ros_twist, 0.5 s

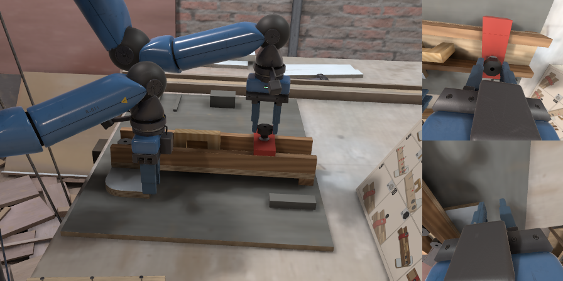R 360 40 879, 0 0 -100, 14 -99 1, 29. L 567 260 933, 0 0 -100, 100 6 0, 36. Base. Camera 654 -749 1411, -19 87 -46, 98 22 2

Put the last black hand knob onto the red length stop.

right_twist: {linear: {x: 0.000, y: 0.000, z: 0.000}, angular: {x: 0.00, y: 0.00, z: 0.00}}
right_gripper: {position: 0.029}
left_twist: {linear: {x: 0.001, y: 0.000, z: 0.000}, angular: {x: 0.01, y: -0.01, z: -2.07}}
left_gripper: {position: 0.000}
cmd_vel: {linear: {x: 0.000, y: 0.000}, angular: {z: 0.000}}
